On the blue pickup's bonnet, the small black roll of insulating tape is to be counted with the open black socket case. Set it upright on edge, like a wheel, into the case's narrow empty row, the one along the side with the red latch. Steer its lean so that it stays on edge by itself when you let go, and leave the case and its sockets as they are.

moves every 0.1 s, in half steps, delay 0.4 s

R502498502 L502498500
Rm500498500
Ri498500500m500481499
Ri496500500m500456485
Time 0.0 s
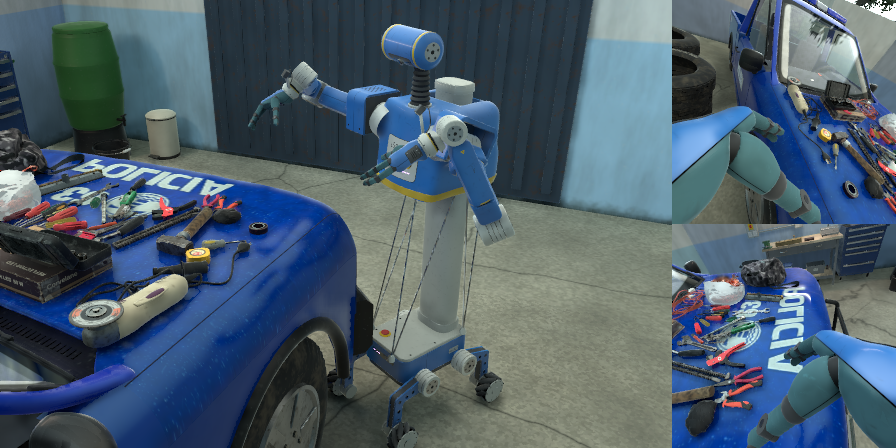C526 R437664783473568432422526557096t515488623i521606624m504606625e482661875 L524652646430551551549481585096t515512623i521394624m504394625e609697648

Ri495500500m501444462
Rm502458456
Ri498500500m502481468
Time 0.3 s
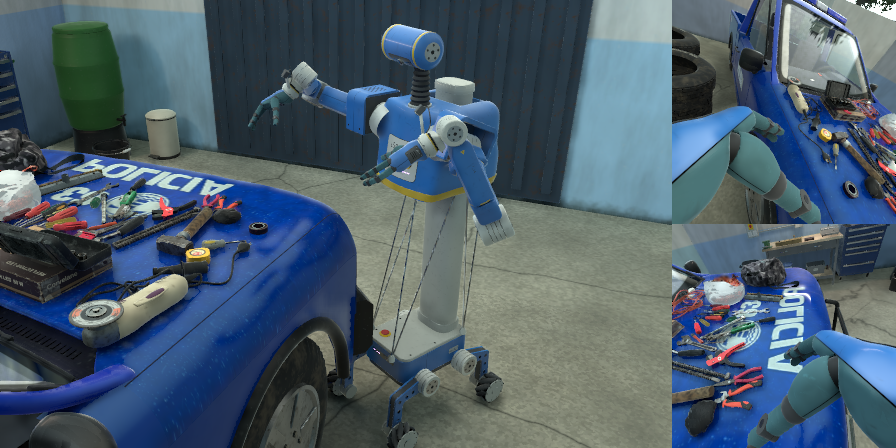C526 R437664783473568432422526557096t515488623i521606624m504601625e482661875 L524652646431551551549481585096t515512623i521394624m504394625e609697648

hold
Rm501498493
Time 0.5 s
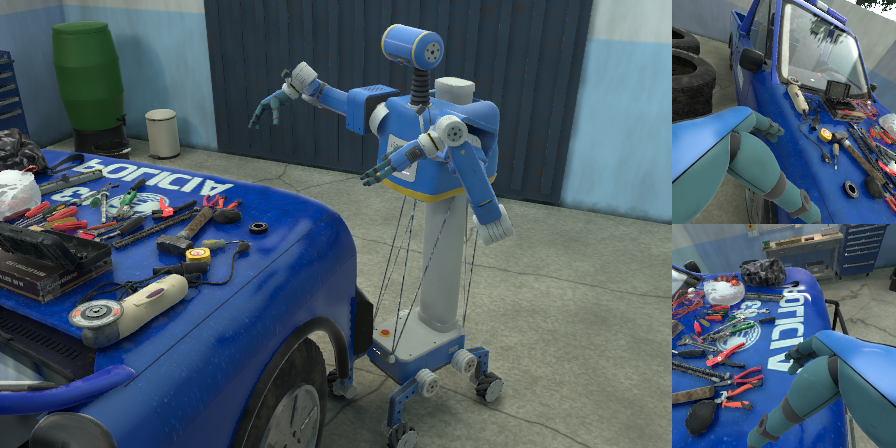C526 R437664783473568432422526557081t515488623i518606624m504562610e482661875 L524652646431551551549481585096t515512623i521394624m504394625e609697648

Rm500500495
Re496504497
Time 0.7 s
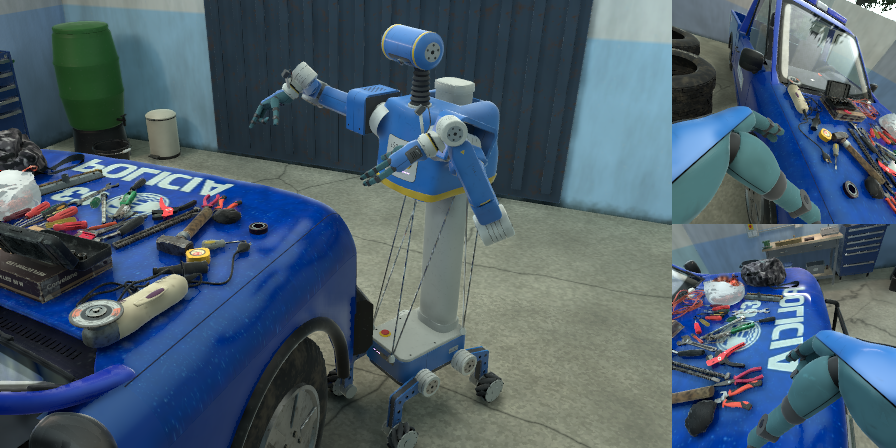C526 R437664783473568432422526557071t515488623i516604624m506544582e482661875 L524652646431551551549481585096t515512623i521394624m504394625e609697648

Re489516492
Re486526491
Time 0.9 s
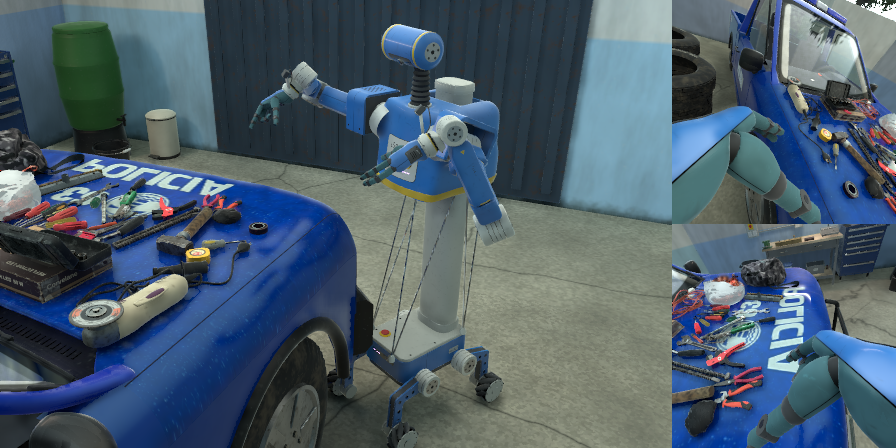C526 R437664783473568432422526557071t515488623i516605624m506544579e482661875 L524652646431551551549481585096t515512623i521394624m504394625e609697648

R500498498502498502500t500505501i499496501e482522486
R497498487504494509500e486508489 L502496502
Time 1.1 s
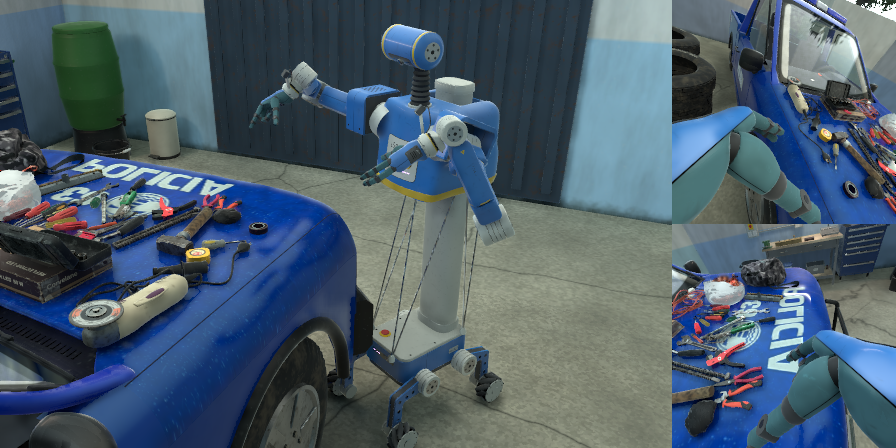C526 R437664783473568432422526557072t515488623i516605624m506544575e482662875 L524652646431551551549481585096t515512623i521394624m504394625e609697648

R493502476508490518500t500506501i500496501e493490494
R491502465511486527500t500506502i500494502e498474498
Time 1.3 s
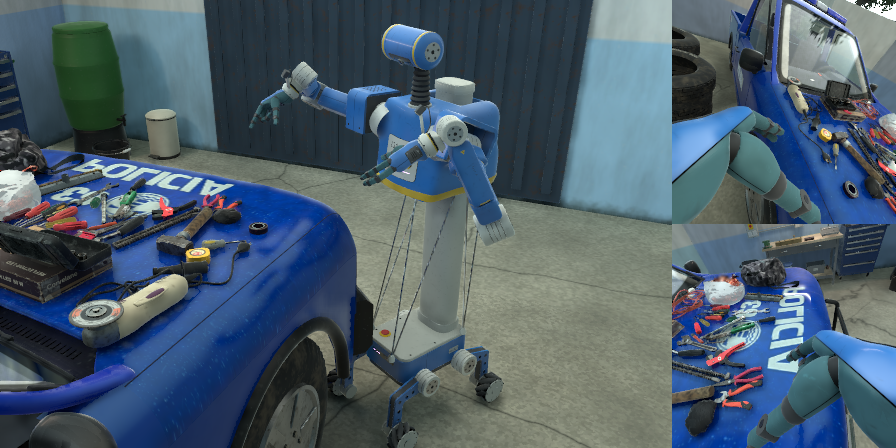C526 R437664783473568431422526557072t515488623i516605624m506544574e480664874 L525652646430551551549481585096t515512623i521394624m504394625e609697648

R488504461512484529500t500517503i500482503m500500497
R487506456514482532500t500507501i500492501m500500499
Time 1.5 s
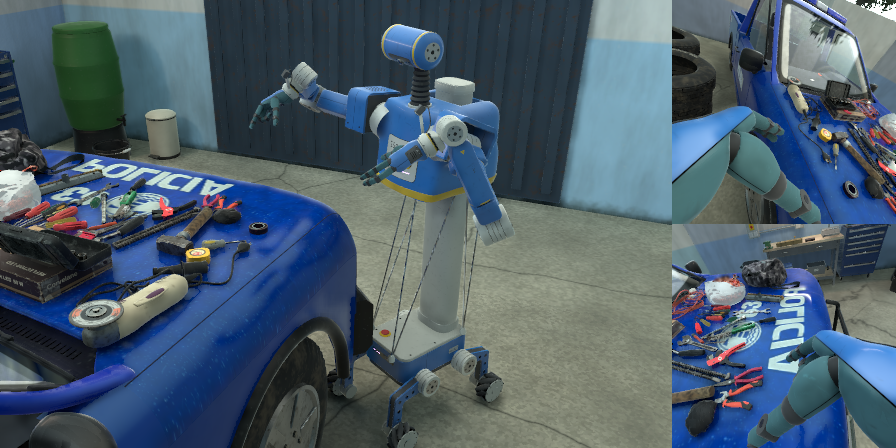C526 R436664782472568432420523555066t515492624i515602625m506544574e479666873 L524652646431551551549481585096t515512623i521394624m504394625e609697648

R487504454516480532500t500518501i500483501m500500498
R489506455518480532500t501528498i502474499m500500497e489464485
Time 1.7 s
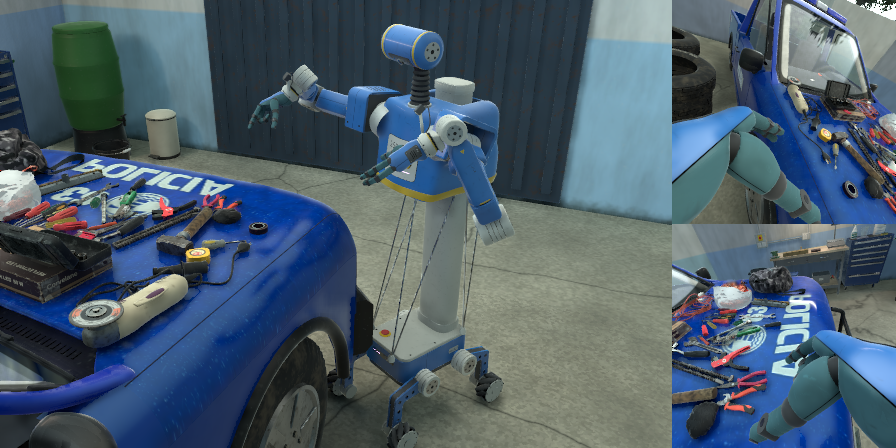C526 R435665779470568433417517553064t515494624i515601625m506544574e479665872 L524652646431551551549481585096t515512623i521394624m504394625e609697648

R489506453518480532500t500491498i500508498m500500502e476486477
R489506453518482532500t500483498i500518498m500500502
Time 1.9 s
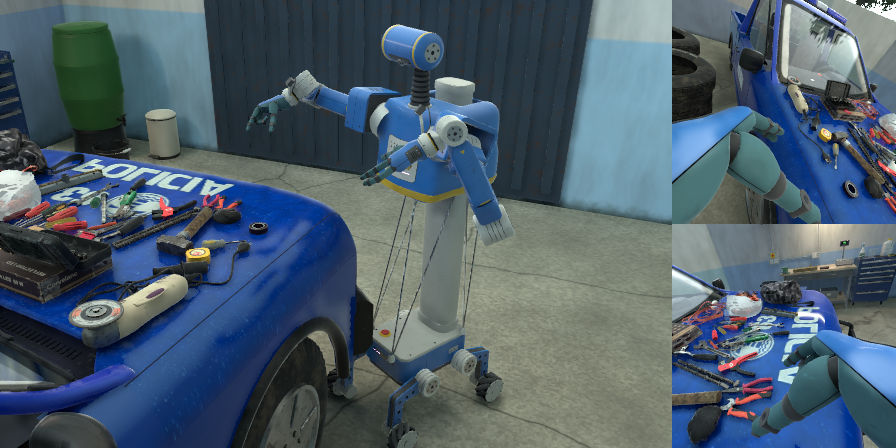C526 R433666773466568435412502547047t515504627i515588628m506544573e479659872 L525652646430551551549481585096t515512623i521394624m504394625e609697648

R489508453518482530500
R492508451521480529500m500500501
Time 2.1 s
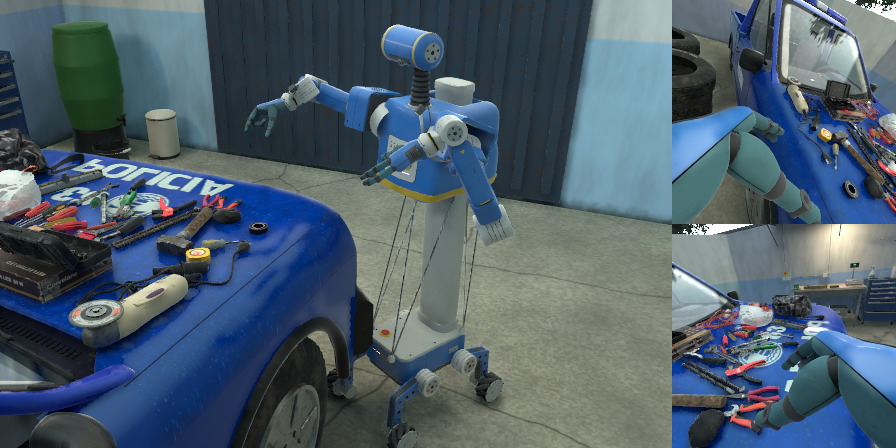C526 R432666769463568437409489541032t515515627i515578628m506544572e478654871 L524652646431551551549481585096t515512623i521394624m504394625e609697648

R494508450521480529500
R498508453522480529500
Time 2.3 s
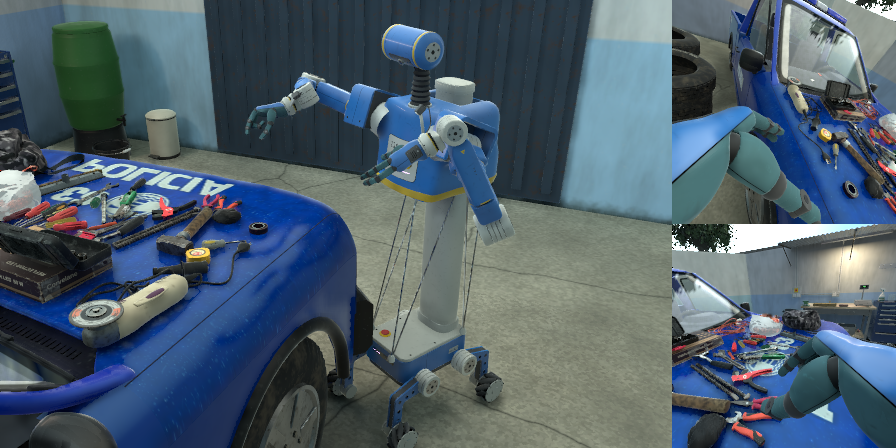C526 R430667764459567438409476534044t515506626i515588627m506544573e474655868 L525652646430551551549481585096t515512623i521394624m504394625e609697648

R498508453522482529500
R500508453523482527500
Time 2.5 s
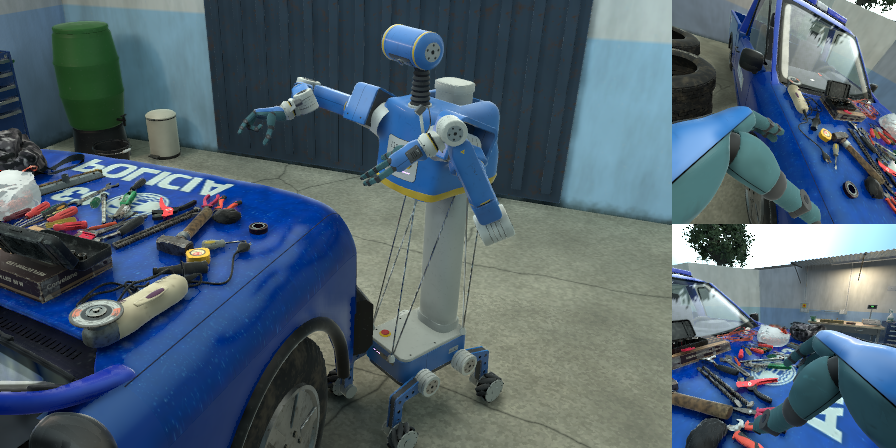C526 R429668759456567440410464525056t515499625i515596626m506544574e470659864 L524652646431551551549481585096t515512623i521394624m504394625e609697648

R500508451523480527500
R502508451525480526500
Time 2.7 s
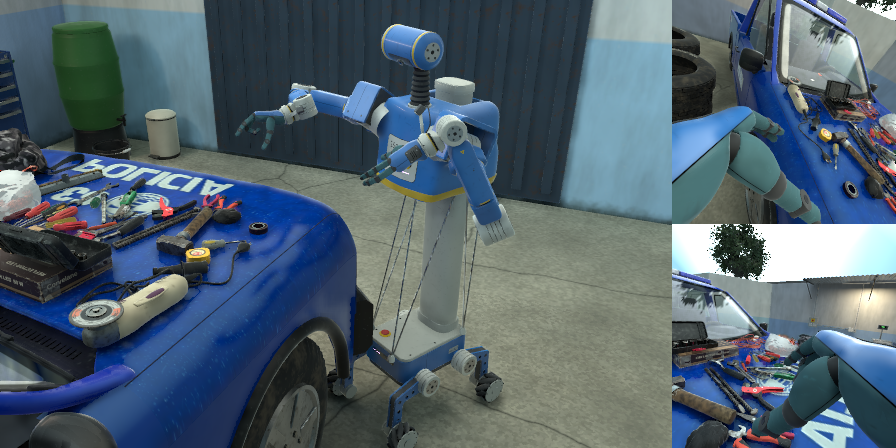C526 R429669754453567443413453516057t515498625i515596626m506544574e467663860 L524652646431551551549481585096t515512623i521394624m504394625e609697648

R504510452525480526500
R506508452525482526500e481508465
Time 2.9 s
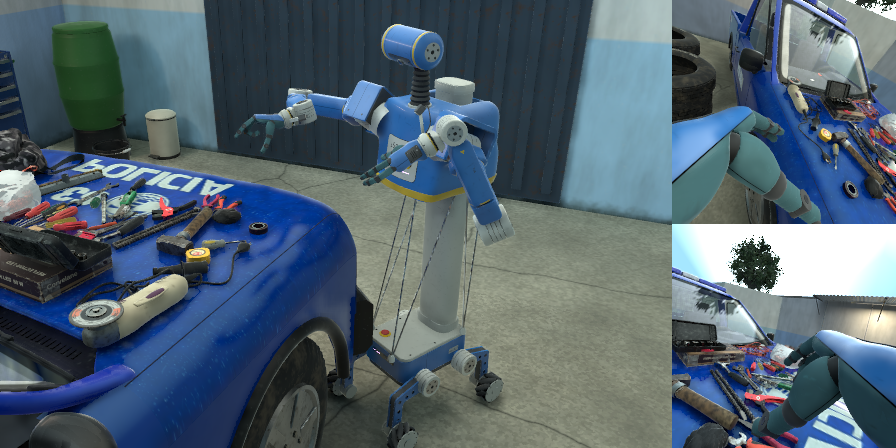C526 R428670749450567445418444506057t515498625i515596626m506544574e464667856 L524652646430551551549481585096t515512623i521394624m504394625e609697648

R506510452526482524500
R508510453528480524500
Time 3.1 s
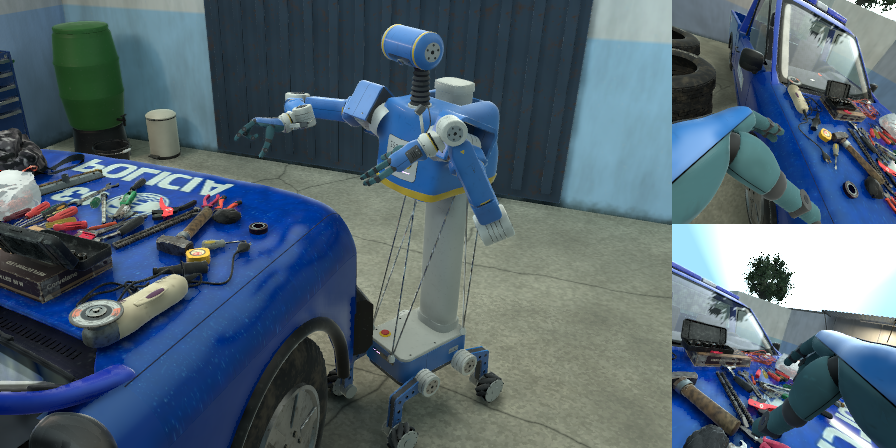C526 R428672743448567448423436495057t515498625i515596626m506544574e462669853 L524652646431551551549481585096t515512623i521394624m504394625e609697648

R509512455528480522500
R511512455528482522500
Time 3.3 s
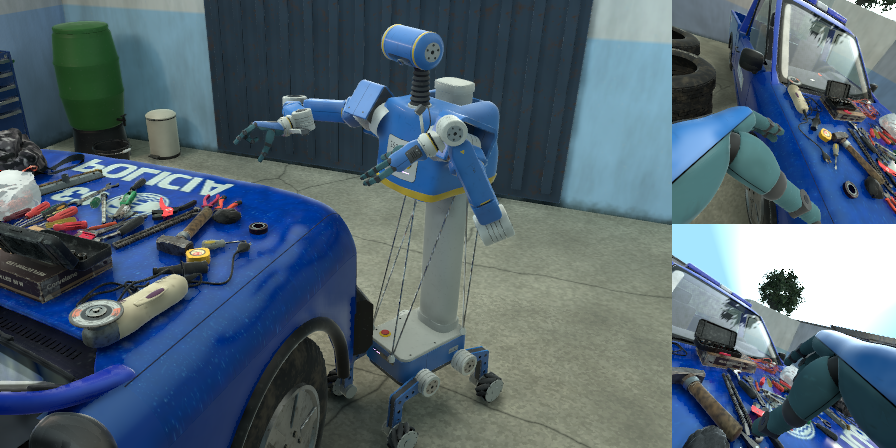C526 R428673738445567450430430484057t515498625i515596626m506544574e460670849 L524652646431551551549481585096t515512623i521394624m504394625e609697648

R514512454528482520500
R514512454528480520500
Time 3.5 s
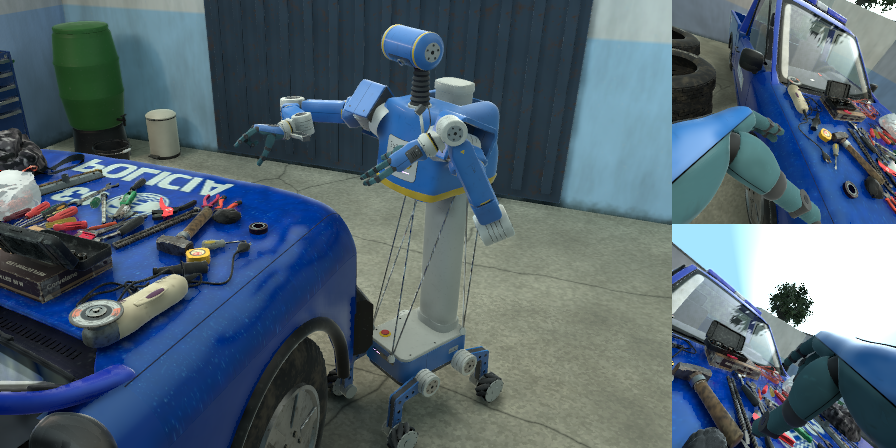C526 R429674733442567453438427472057t515498625i515596626m506544574e459670846 L524652646431551551549481585096t515512623i521394624m504394625e609697648

R516514454531480519500
R517514459531482519500
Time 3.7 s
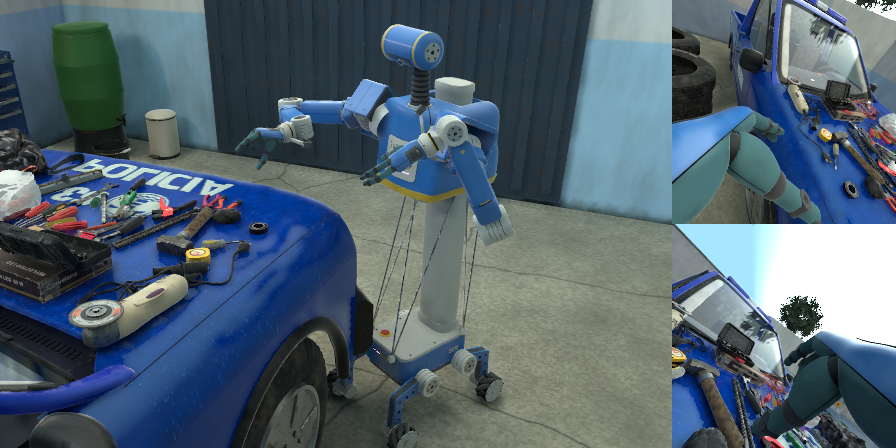C526 R429675730440567456444426463057t515498625i515596626m506544574e458671844 L524652646431551551549481585096t515512623i521394624m504394625e609697648

R519516459531482519500e487486465
R521518459531480517500e488480461
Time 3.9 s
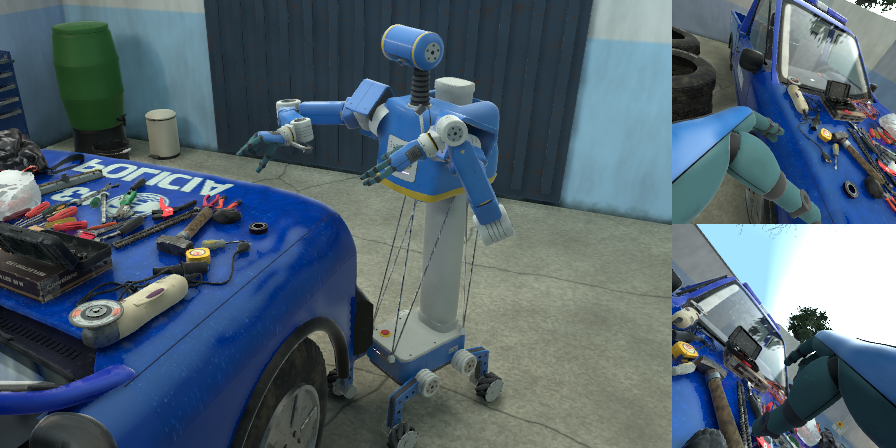C526 R431677723438567459454427449057t515498625i515596626m506544574e456671838 L525652646430551551549481585096t515512623i521394624m504394625e609697648

R521518459532480515500
R523522460534480515500
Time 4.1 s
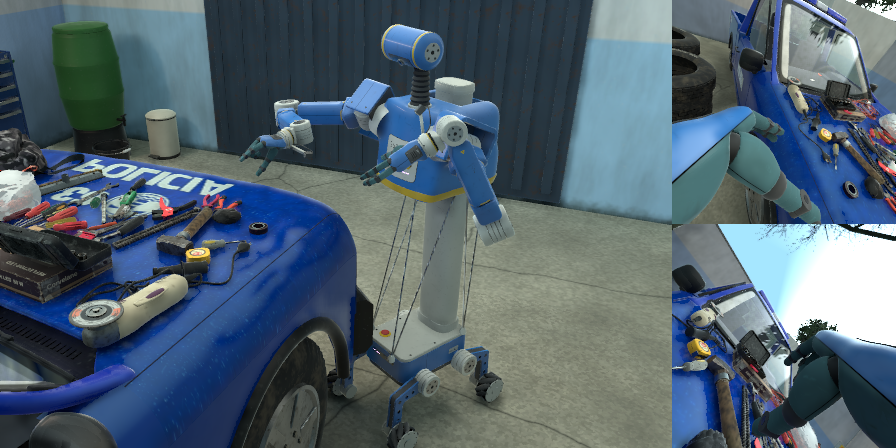C526 R432679720436567462461429441057t515498625i515596626m506544574e455671836 L524652646430551551549481585096t515512623i521394624m504394625e609697648

R522522462532482515500
R521526466532482513500
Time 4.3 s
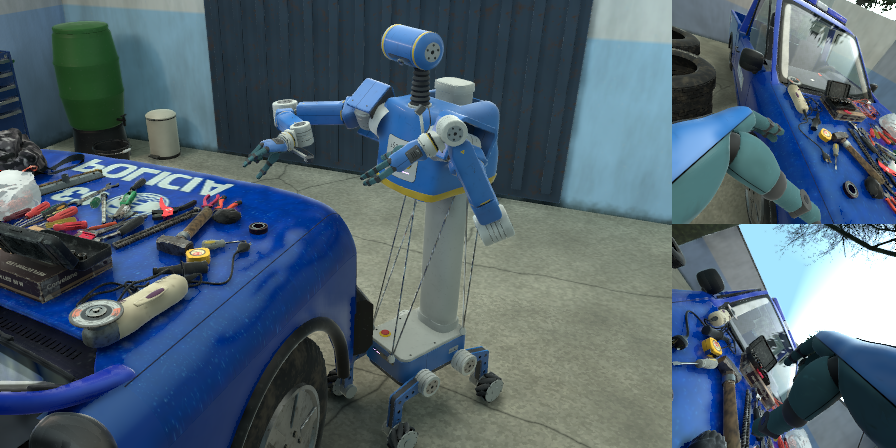C526 R434681715434567466472435429057t515498625i515596626m506544574e453668831 L525652646430551551549481585096t515512623i521394624m504394625e609697648

R523526468534482513500
R522530472534482513500
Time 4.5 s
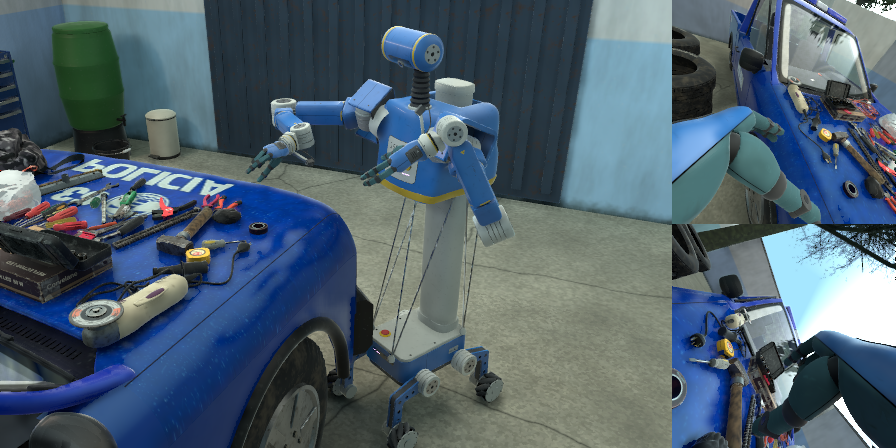C526 R436684710432567469481443420057t515498625i515596626m506544574e452667826 L525652646430551551549481585096t515512623i521394624m504394625e609697648

R520532474534482511500
R517534477533482509500e496480462
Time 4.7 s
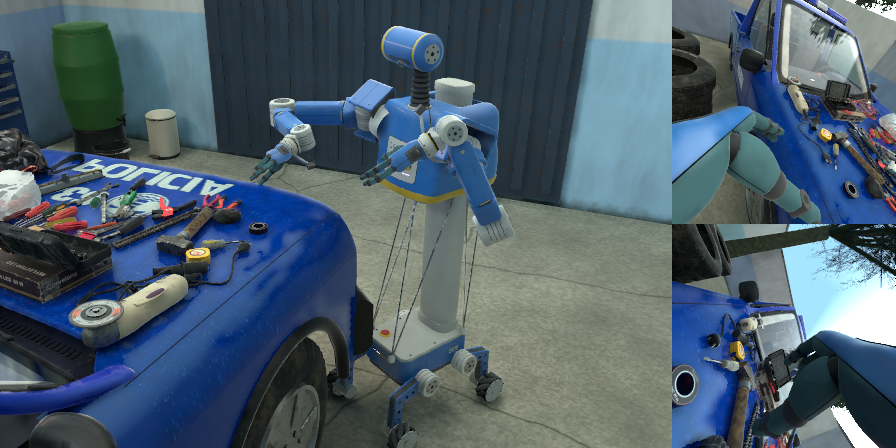C526 R438686707431566472487450415057t515498625i515596626m506544574e451666824 L525652646431551551549481585096t515512623i521394624m504394625e609697648

R514534481531482509500e499478465 Le501498504
R511532488527484506500
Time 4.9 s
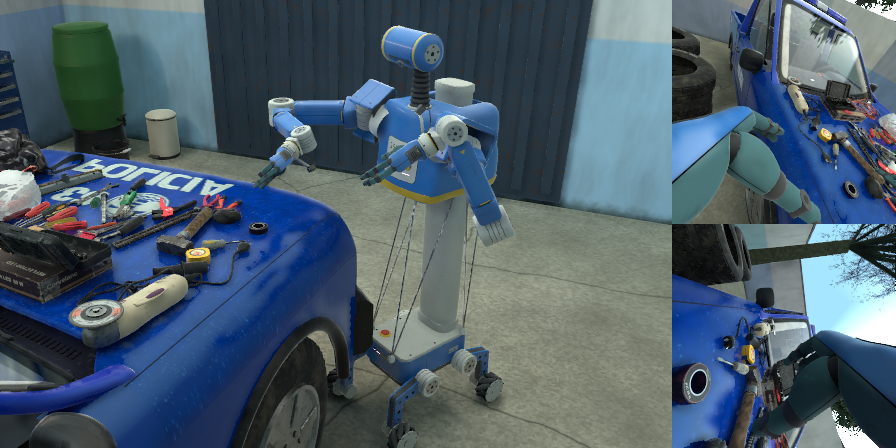C526 R441690703429566477496463407057t515498625i515596626m506544574e451664818 L525652646430551551549481585096t515512623i521394624m504394625e609697648

R508532491523488505500
R503526495520490504500
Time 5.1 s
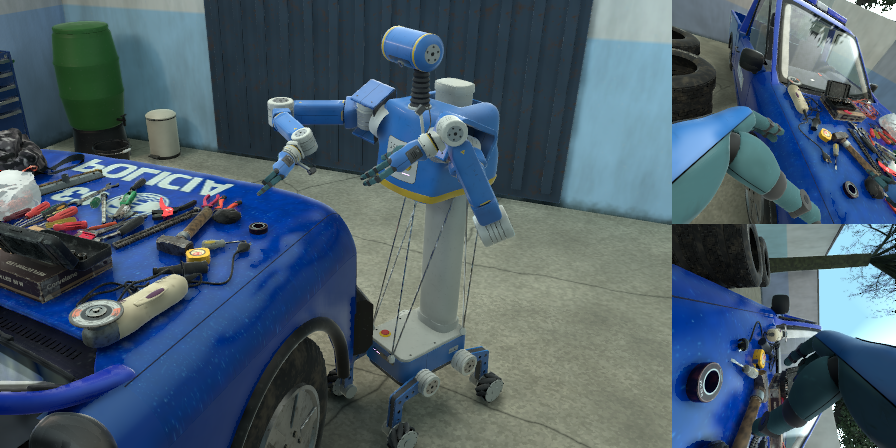C526 R442693701428566479502472404057t515498625i515596626m506544574e450663816 L525652646430551551549481585096t515512623i521394624m504394625e609697648

R503528496514492503500
R500526498508496502500
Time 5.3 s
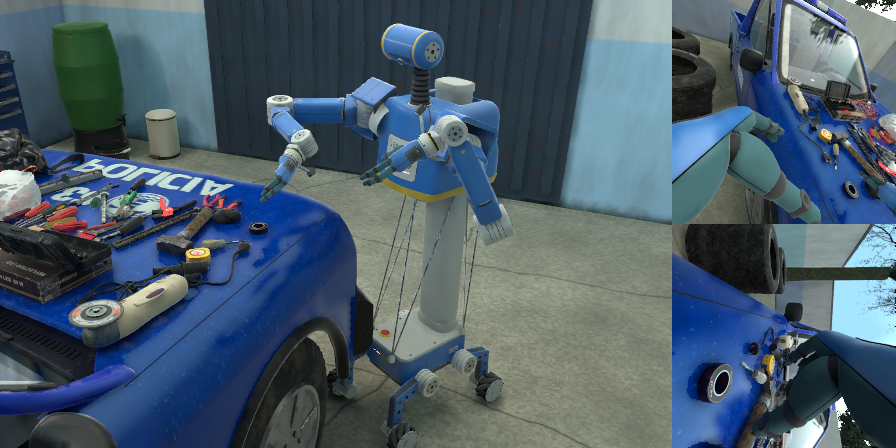C526 R443698699427566483510485402057t515498625i515596626m506544574e450660810 L525652646430550551549481585096t515512623i521394624m504394625e610697649

R498526502
R500514502
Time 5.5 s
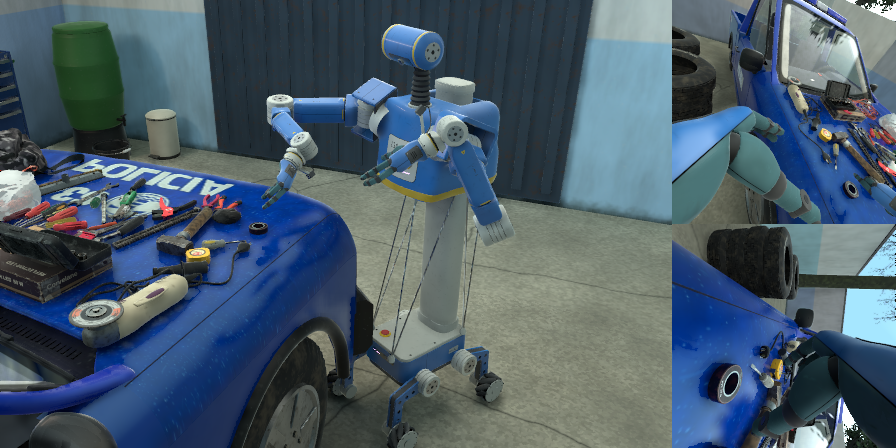C526 R444701698426566485514493401057t515498625i515596626m506544574e450659808 L525652646430550551549481585096t515512623i521394624m504394625e609697648

hold
hold
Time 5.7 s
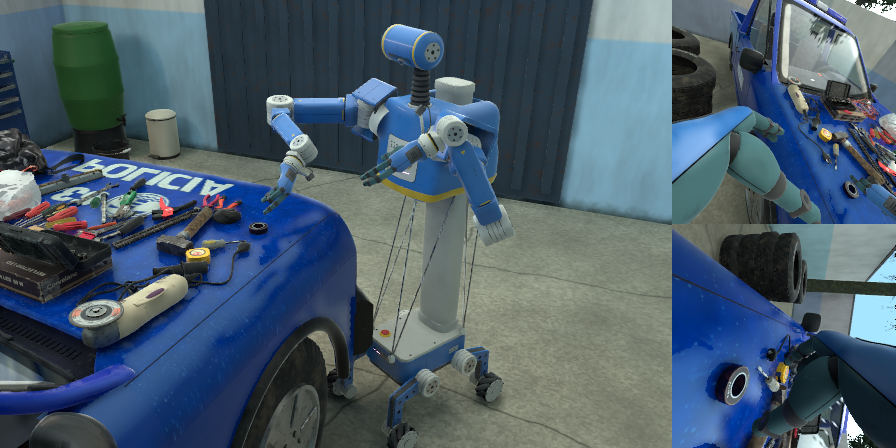C526 R444704698426566486515496401057t515498625i515596626m506544574e450660807 L525652646430550551549481585096t515512623i521394624m504394625e609697648

hold
hold
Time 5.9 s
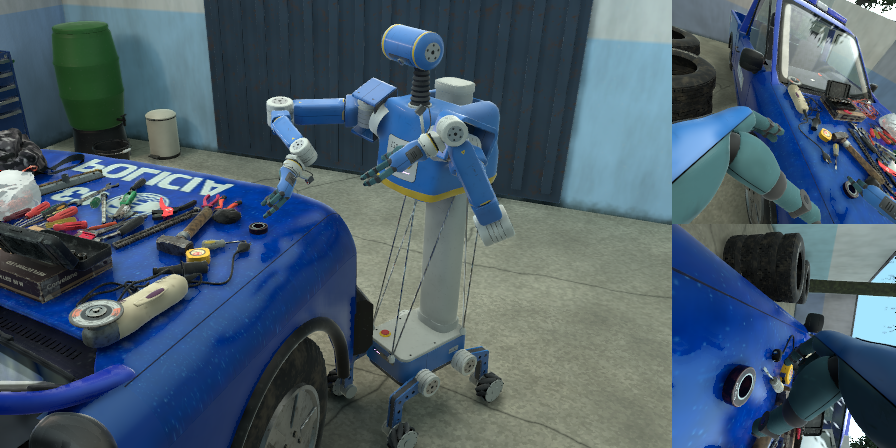C526 R444706697426566486515496401057t515498625i515596626m506544574e450661807 L525652646430550551549481585096t515512623i521394624m504394625e609697648

hold
R501496506
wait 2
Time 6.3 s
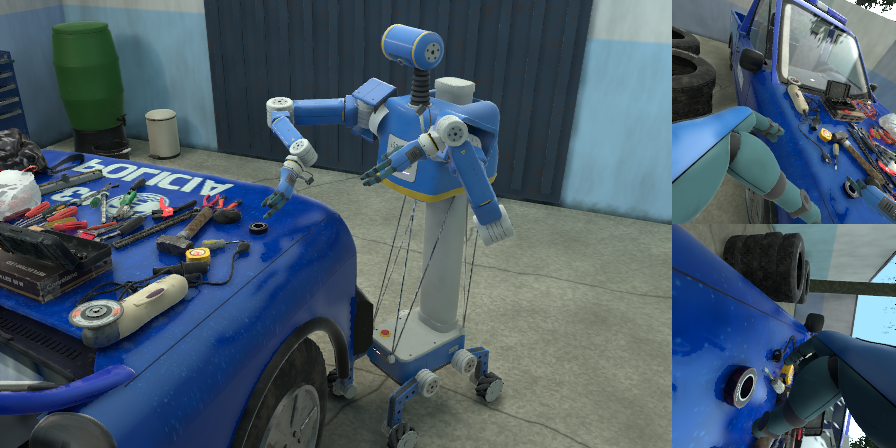C526 R444706697426566486515496401057t515498625i515596626m506544574e450662807 L525652646430550551549481585096t515512623i521394624m504394625e609697648

hold
R492514500t500503500i500496500
R482530498
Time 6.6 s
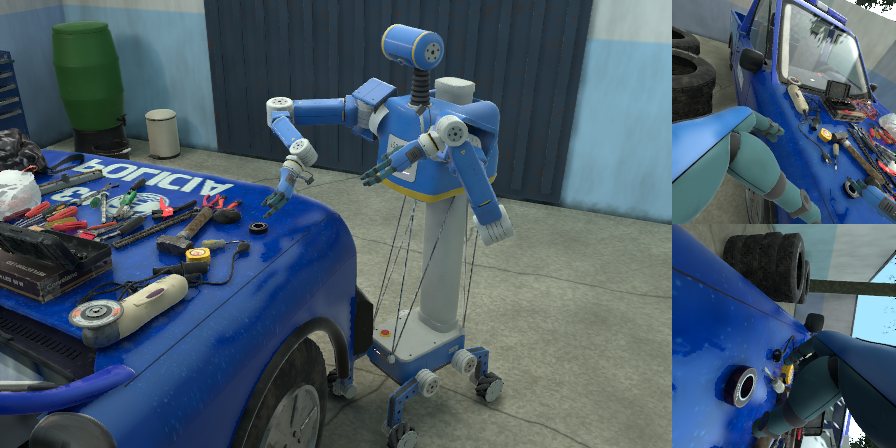C526 R444706698426566486515496401057t515498625i515596626m506544574e450661807 L525652646430550551549481585096t515512623i521394624m504394625e609697648

R476544499t500501500i500499500
R478544499t500508501i500493501m500500499
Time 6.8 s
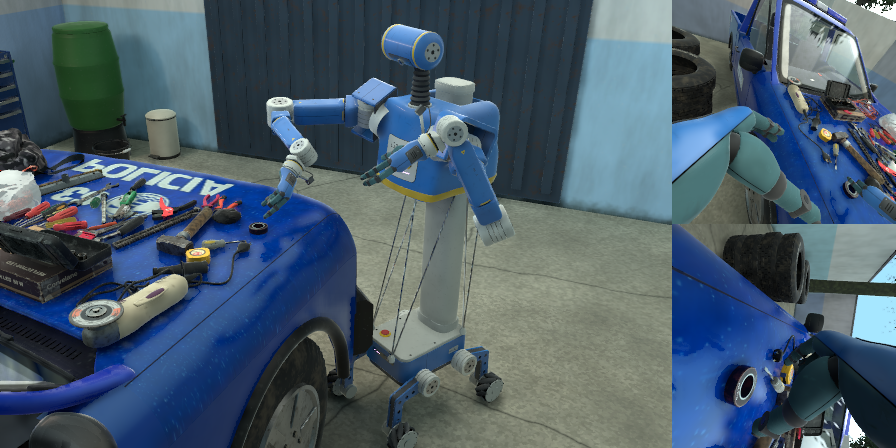C526 R444706698426566486515496401057t515498625i515596626m506544574e450661807 L525652646430550551549481585096t515512623i521394624m504394625e609697648

R484542501498500500500t500499500i500501500m500500501e501520494
R490536500t500509500i500491500m500500499e501516494
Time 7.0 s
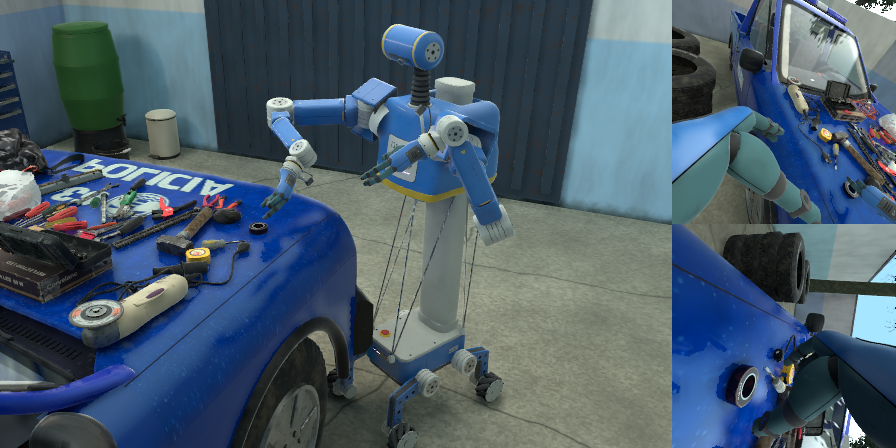C526 R443708698426566486515496401055t515499625i515594626m506544574e450662807 L525652646430550551549481585096t515512623i521394624m504394625e609697648

R494526501t501517500i501483500m500500497e503520496
R498518502t501525498i501475498e502518500
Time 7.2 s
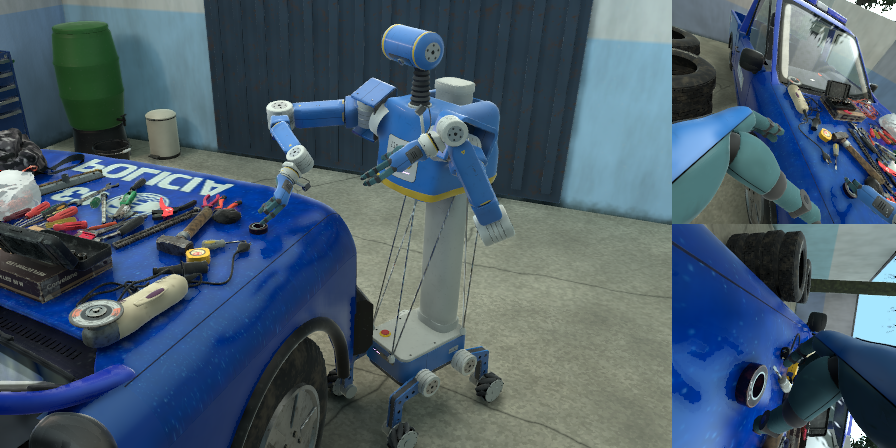C526 R440713697426566486515496401053t515500625i515593626m506544574e450665807 L525652646430550551549481585096t515512623i521394624m504394625e609697648

Rt499492499i499509499m500500501
Rt500487499i499515499
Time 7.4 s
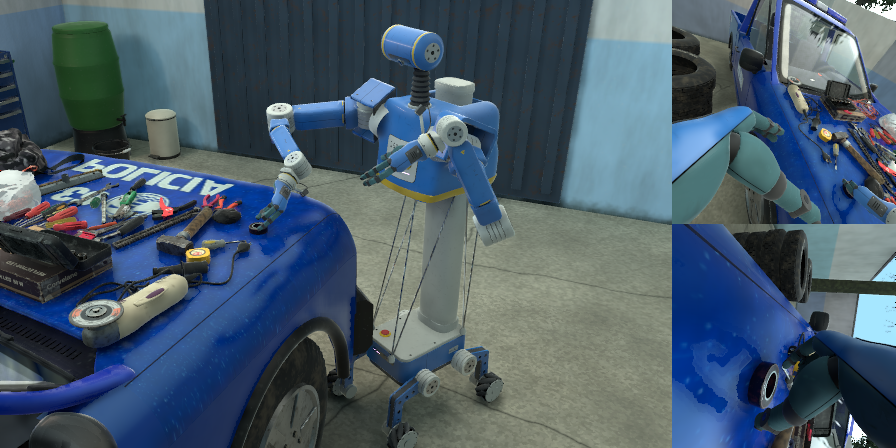C526 R438718697426566486515496401048t515503625i515590626m506544574e450668806 L525652646431551551549481585096t515512623i521394624m504394625e609697648

R500502502t501485499i500516498
Rt500493499i500506499
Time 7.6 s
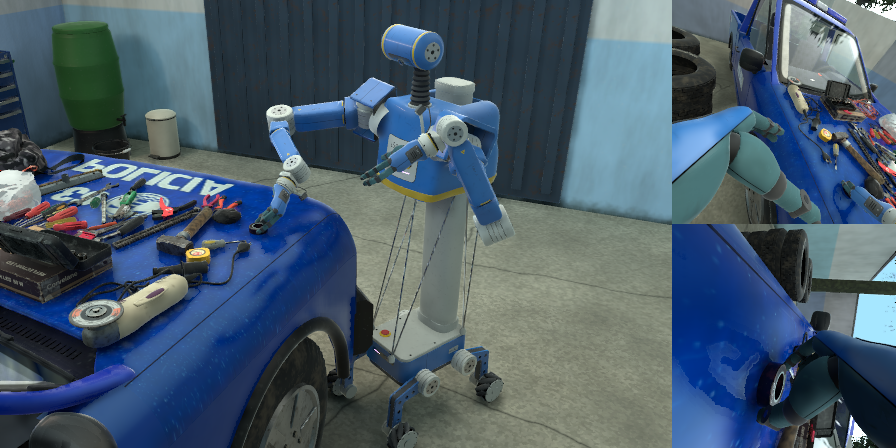C526 R438720696426566485515495401034t515513625i516580626m506544572e451670806 L525652646430550551549481585096t515512623i521394624m504394625e610697649

Rt500499500i500499500
Rt500506500i500493500
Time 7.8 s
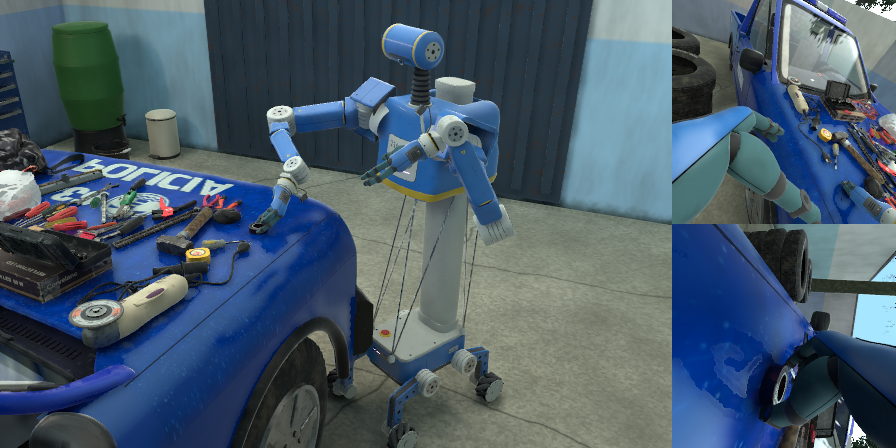C526 R438721697426566485515495401044t515506625i515588626m506543573e451670806 L525652646430550551549481585096t515512623i521394624m504394625e610697649

Rt500506500
Rt500505500i500495500
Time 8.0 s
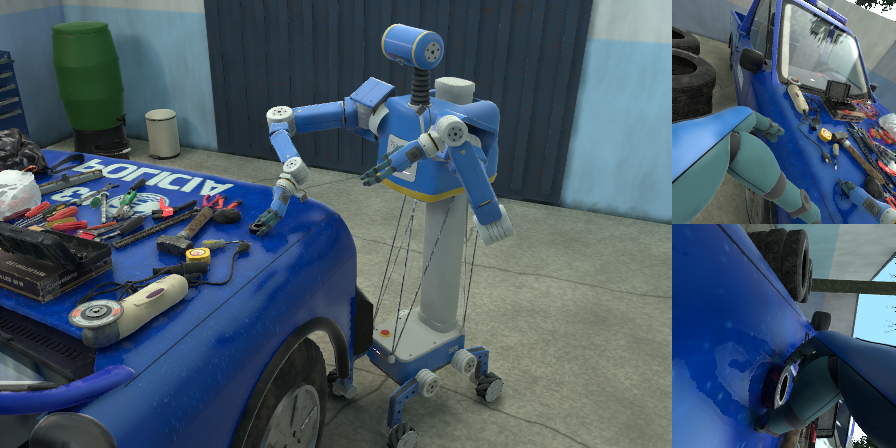C526 R438721696426566486515496401055t515499624i515595625m506544574e451670806 L524652646431550551549481585096t515512623i521394624m504394625e610697649

Rt500505500i500494500
Rt500505500i500493500
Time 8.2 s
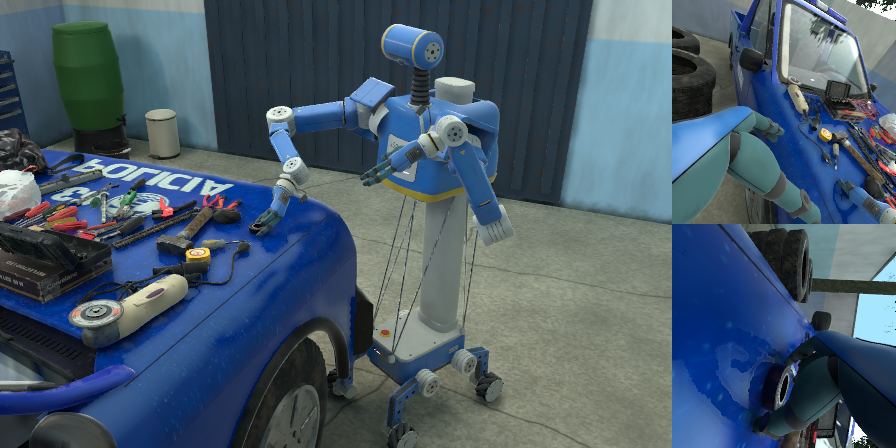C526 R438721696426566486515496401052t515501624i515592625m506544574e451670806 L525652646430550551549481585096t515512623i521394624m504394625e610697649

Rt500505500
Rt500505500i500494500
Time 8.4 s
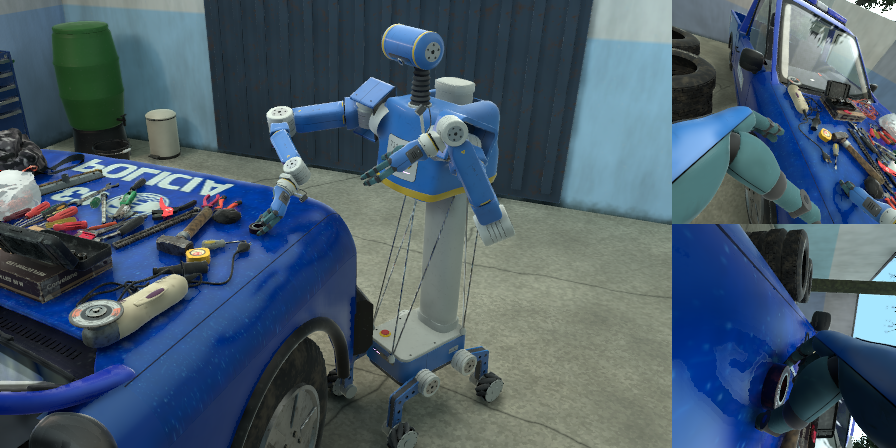C526 R438721696426566486515496401047t515504624i515589625m506544574e451670806 L525652646430550551549481585096t515512623i521394624m504394625e610697649

Rt500504500i500495500
Rt500504500i500495500
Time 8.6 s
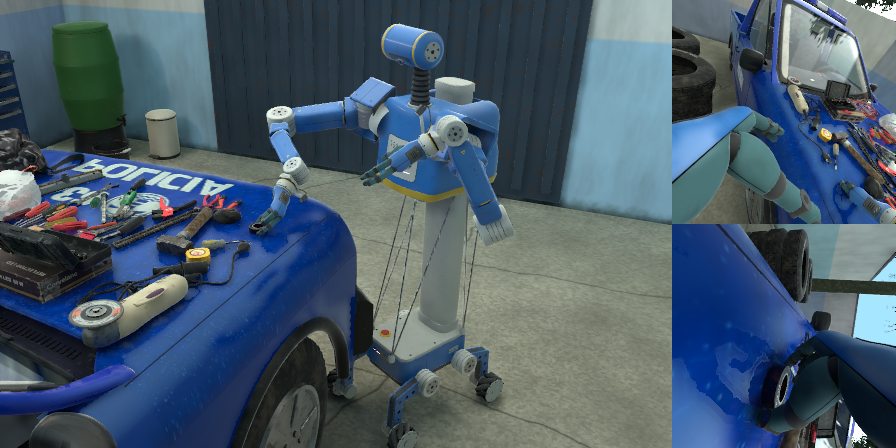C526 R438721696426566486515496401043t515507624i515585625m506544574e451670806 L525652646430550551549481585096t515512623i521394624m504394625e610697649

hold
Rt501509500i501491500m500500498
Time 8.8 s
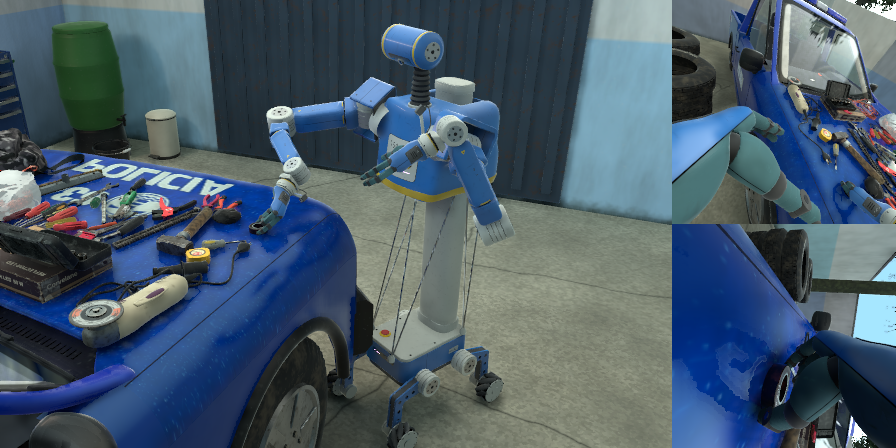C526 R438721696426566486515496401036t515511624i515580625m506544574e451670806 L525652646430550551549481585096t515512623i521394624m504394625e610697649

Rt501515498i502485498m500500497
Rt501516498i502485498m500500497
Rt501518498i502483497m500500497
Rm500500497
Rt501517498m500500497
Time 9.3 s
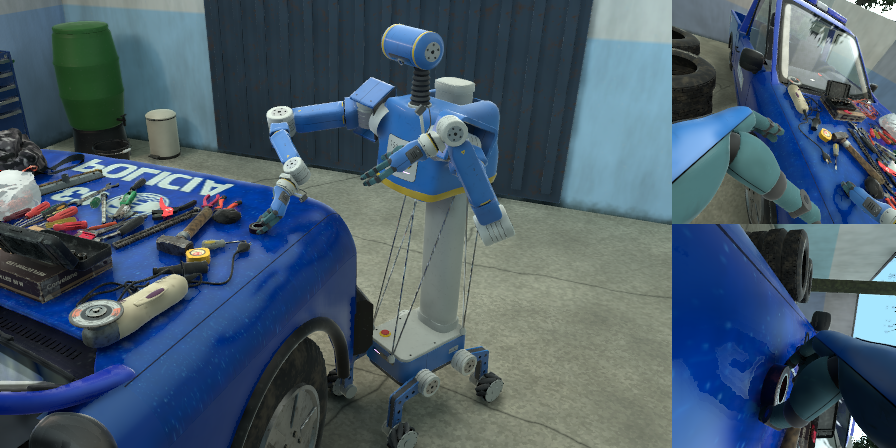C526 R438721696426566486515496401035t515511624i515579625m506544573e451670806 L525652646430550551549481585096t515512623i521394624m504394625e610697649

Rm500500497
hold
R499492504m500500497 L501492504
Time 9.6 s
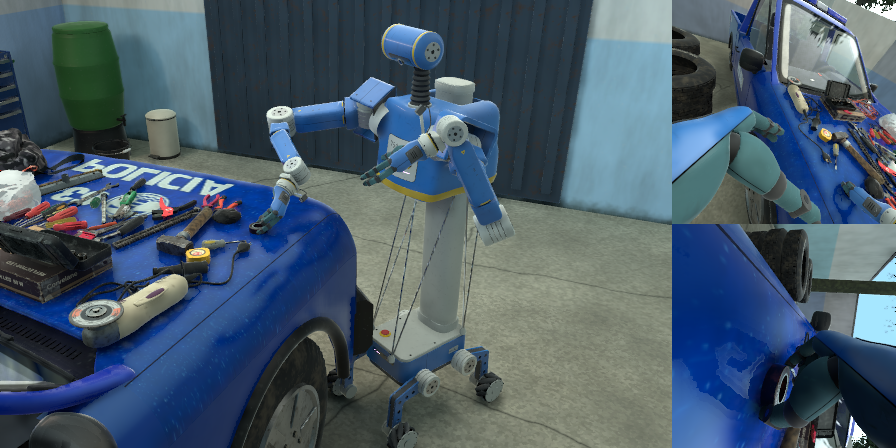C526 R438721696426566486515495401034t515512624i515578625m506544571e451670806 L525652646430550551549481585096t515512623i521394624m504394625e610697649

R499484504e500484498 L501484504e498488500
R502472502m500500497e500474498 L502472502e500476500
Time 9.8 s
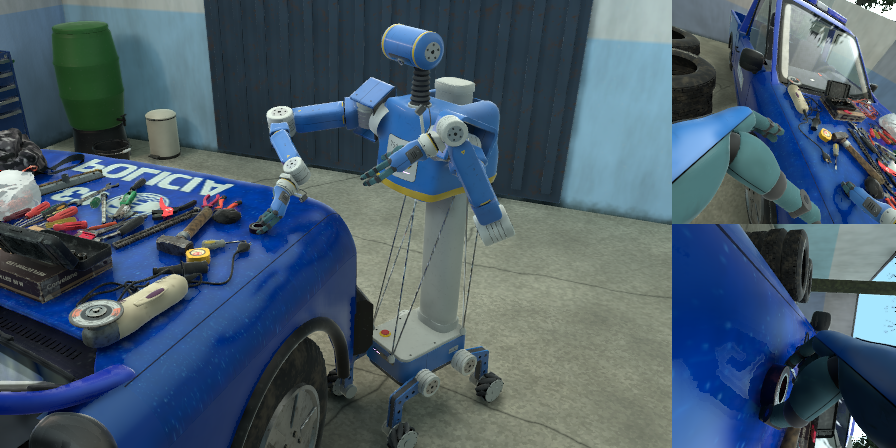C526 R438721696426566486515495401034t515512624i515578625m506544569e451670806 L525652646430550551549481585096t515512623i521394624m504394625e610697649

R502462502e500464498 L502462502e500466500
R504456503e500460498 L501456504e498460500
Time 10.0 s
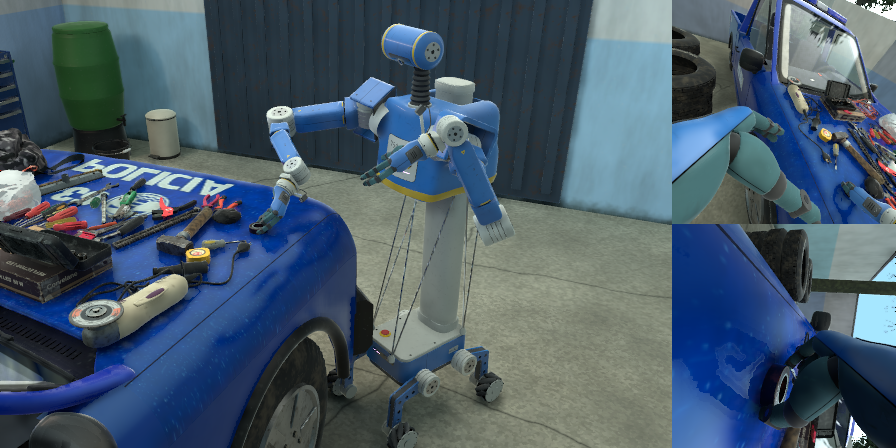C526 R438721696426566485515495401034t515512624i515578625m506544567e451670806 L525652646430550551549481585096t515512623i521394624m504394625e610697649

R501446504m500501499e500452500 L501446504e496452497
R501442504e500450500 L501442504e497446495
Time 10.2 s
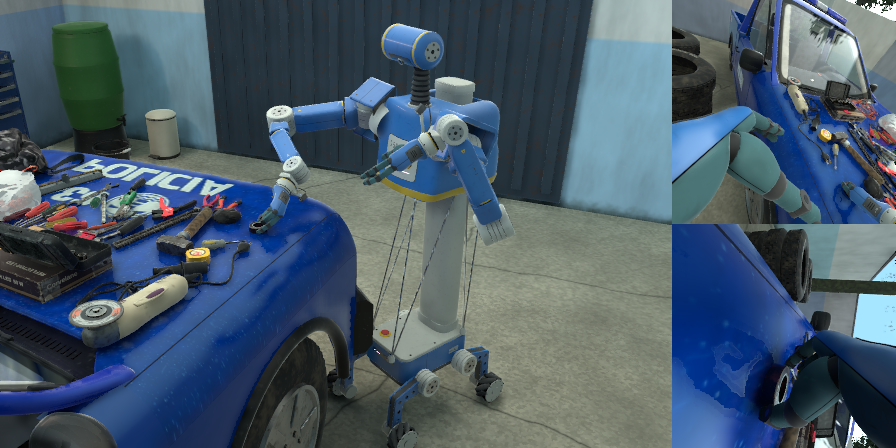C526 R438719696426566486515496401034t515512624i515578625m506544565e451667806 L525650646431550551549481585096t515512623i521394624m504394625e609694648

R499448504e500454500 L501448504e498452498
R502450502e500454498 L501450504e498454500
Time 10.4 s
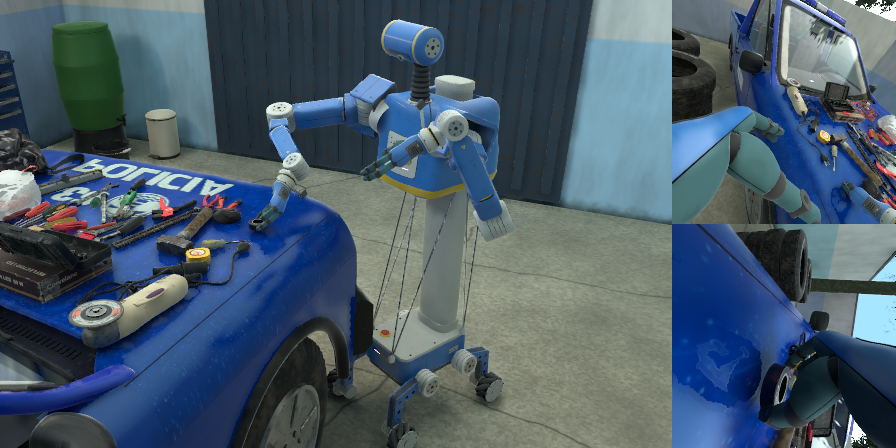C526 R438715696426566486515495401034t515512624i515578625m506544564e451663806 L525646646430550551549481585096t515512623i521394624m504394625e609690648

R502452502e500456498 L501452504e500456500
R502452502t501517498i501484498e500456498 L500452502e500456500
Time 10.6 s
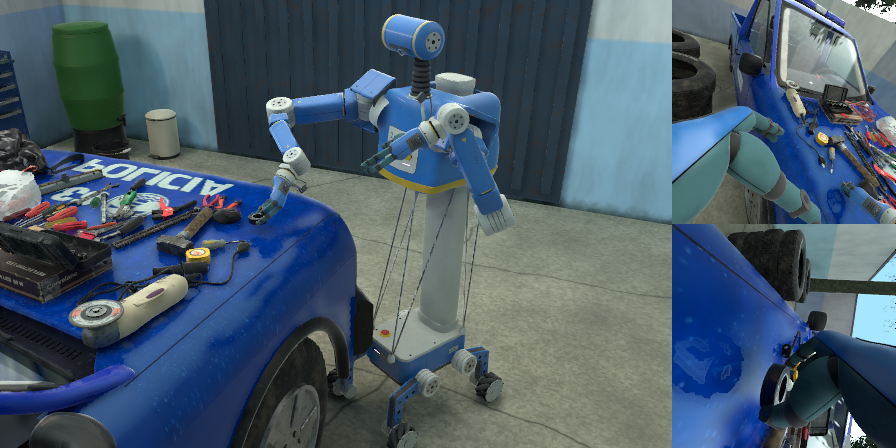C526 R438710697426566486515495401034t515512624i515578625m506544563e451658807 L525641646430550551549481585096t515512623i521394624m504394625e609685648

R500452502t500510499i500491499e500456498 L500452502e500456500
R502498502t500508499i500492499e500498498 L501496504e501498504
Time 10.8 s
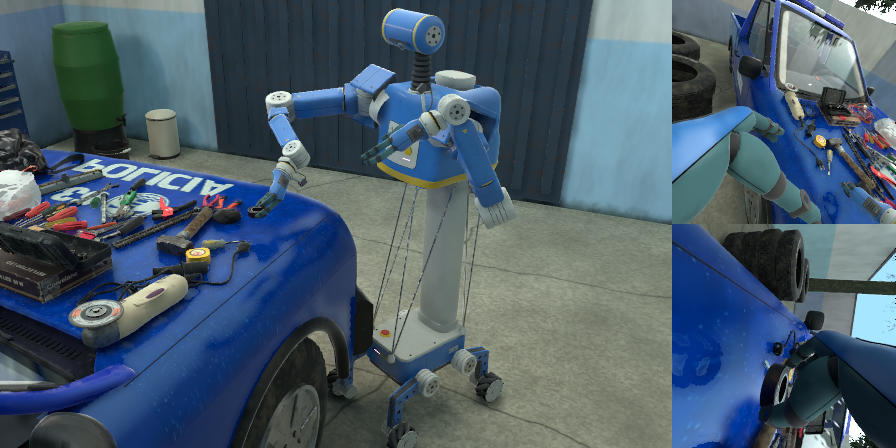C526 R438705697426566486515496401035t515512624i515578625m506545563e451653807 L525636646431551551549481585096t515512623i521394624m504394625e609680648

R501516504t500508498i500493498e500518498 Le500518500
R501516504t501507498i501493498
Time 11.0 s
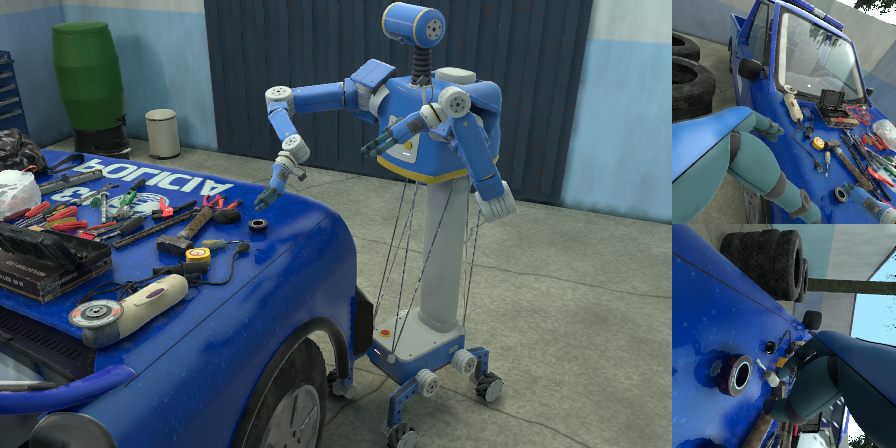C526 R438700697426566486515496401012t516527623i517563623m506545563e451648807 L525631646430550551549481585096t515512623i521394624m504394625e609675648

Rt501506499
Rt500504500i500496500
